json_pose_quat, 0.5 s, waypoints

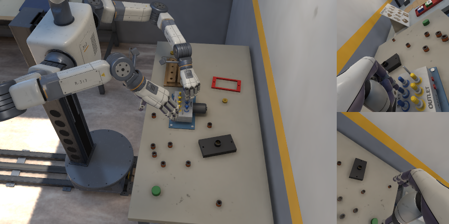R 487 -320 372, 0 0 -100, 100 0 0, 96, tips 15 -12 123, 21 106 124, 4 106 125, -13 107 122, -28 104 102. L 561 -11 106, 11 -23 -97, -41 88 -26, 0, tips 21 -44 80, 17 -48 124, 6 -44 74, -10 -40 66, -22 -39 59. Base. Camera 628 -946 1144, -11 63 -77, 99 17 0
{"right": {"position": [0.487, -0.320, 0.372], "rotation": [0.000, -0.707, -0.707, 0.000], "gripper": 0.096, "thumb": [0.015, -0.012, 0.123], "index": [0.021, 0.106, 0.124], "middle": [0.004, 0.106, 0.125], "ring": [-0.013, 0.107, 0.122], "little": [-0.028, 0.104, 0.102]}, "left": {"position": [0.561, -0.011, 0.106], "rotation": [0.028, -0.214, 0.968, -0.127], "gripper": 0.000, "thumb": [0.021, -0.044, 0.080], "index": [0.017, -0.048, 0.124], "middle": [0.006, -0.044, 0.074], "ring": [-0.010, -0.040, 0.066], "little": [-0.022, -0.039, 0.059]}, "base": [0.000, 0.000, 0.000]}

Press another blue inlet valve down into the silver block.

{"right": {"position": [0.488, -0.320, 0.372]}, "left": {"position": [0.563, -0.009, 0.081], "index": [0.017, -0.047, 0.125], "middle": [0.006, -0.043, 0.075], "ring": [-0.010, -0.040, 0.067]}}
